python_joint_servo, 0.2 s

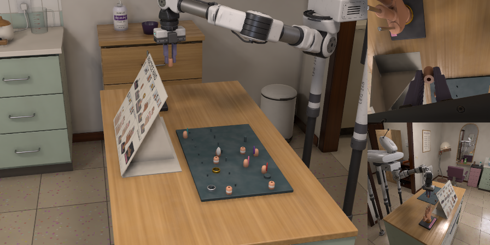R joints -25 108 87 86 -108 -95 29, 761 -188 230, -1 0 -100, -100 1 1, 18. Torso joints 668. Base. Camera 1308 1527 825, -30 -85 -43, -94 33 0
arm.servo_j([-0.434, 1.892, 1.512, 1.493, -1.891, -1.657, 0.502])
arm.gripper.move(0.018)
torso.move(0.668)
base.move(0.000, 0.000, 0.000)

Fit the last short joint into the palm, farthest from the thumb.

arm.servo_j([-0.239, 1.893, 1.544, 1.248, -1.867, -1.697, 0.645])
arm.gripper.move(0.000)
